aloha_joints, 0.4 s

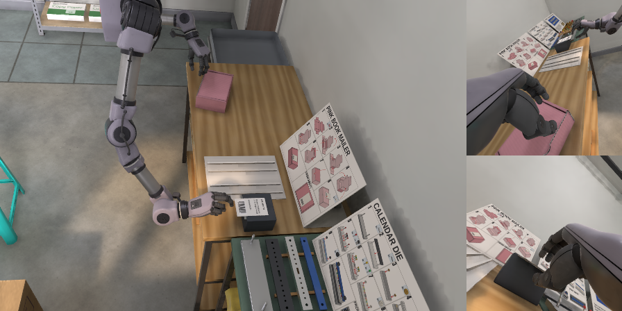R joints -20 29 50 16 68 20, 325 -545 881, 90 -1 -44, 44 0 90, 31, tips 15 24 125, 23 70 125, 5 70 125, -11 40 66, -27 37 59. L joints -27 25 124 -120 63 136, 266 127 973, 0 -22 -97, -60 78 -18, 42, tips 15 -19 124, 23 -75 126, 5 -75 125, -11 -40 66, -27 -38 60. Torso joints 578. Base. Camera 75 -1330 2039, 20 65 -73, 98 -14 14
[-0.469, 0.444, 2.162, -2.096, 1.099, 2.371, 0.44, 0.015, -0.019, 0.124, 0.023, -0.075, 0.126, 0.005, -0.075, 0.125, -0.011, -0.040, 0.066, -0.027, -0.038, 0.060, -0.341, 0.510, 0.873, 0.277, 1.180, 0.341, 0.32, 0.015, 0.024, 0.125, 0.023, 0.070, 0.125, 0.005, 0.070, 0.125, -0.011, 0.040, 0.066, -0.027, 0.037, 0.059, 0.578, 0.000, 0.000, 0.000]

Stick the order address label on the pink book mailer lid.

[-0.469, 0.443, 2.162, -2.096, 1.099, 2.370, 0.44, 0.015, -0.018, 0.124, 0.023, -0.075, 0.125, 0.005, -0.075, 0.125, -0.011, -0.040, 0.066, -0.027, -0.038, 0.060, -0.250, 0.498, 0.801, 0.229, 1.168, 0.364, 0.23, 0.015, 0.029, 0.124, 0.022, 0.067, 0.125, 0.005, 0.067, 0.125, -0.011, 0.041, 0.066, -0.027, 0.038, 0.060, 0.578, 0.000, 0.000, 0.000]
